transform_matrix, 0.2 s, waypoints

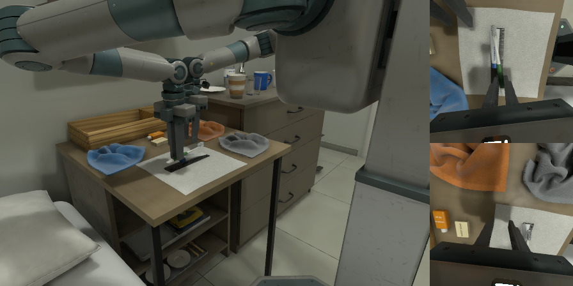R 563 -24 804, 0 10 -100, -100 0 0, 40. L 456 122 812, 0 0 -100, -98 -19 0, 15. Base. Camera -176 597 1160, 65 -67 -37, -72 -70 -1
right matrix: 0.004 -1.000 0.000 0.563 -0.995 -0.004 0.097 -0.024 -0.097 0.000 -0.995 0.804; gripper: 0.040
left matrix: 0.187 -0.982 0.000 0.456 -0.982 -0.187 0.002 0.122 -0.002 0.000 -1.000 0.812; gripper: 0.015
base: 0.000 0.000 0.000

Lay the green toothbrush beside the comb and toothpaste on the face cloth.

left matrix: 0.032 -0.999 0.003 0.460 -0.999 -0.032 -0.002 0.114 0.002 -0.003 -1.000 0.802; gripper: 0.013
